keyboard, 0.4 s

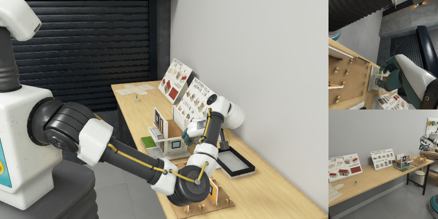R 123 543 973, 0 82 57, -99 -6 10, 26, tips 15 26 125, 23 67 125, 7 68 125, -10 40 66, -22 39 59. Base. Camera 788, 0 38 92, 100 0 0

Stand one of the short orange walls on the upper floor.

> a17 f48 s30 q9 l2
